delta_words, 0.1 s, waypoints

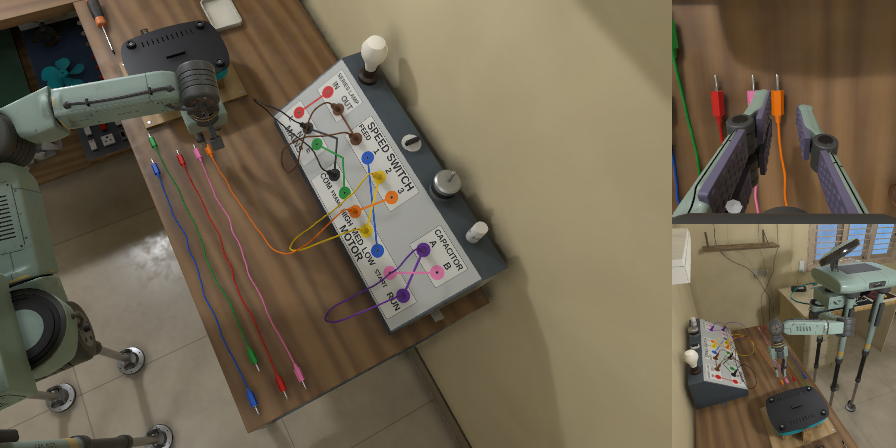R -212 931 618, -11 97 22, 89 0 45, 21. Base. Camera 1008, 9 91 40, 100 -10 0

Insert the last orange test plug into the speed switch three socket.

R left 1 down 4 near 1 tipright 1 B500500500
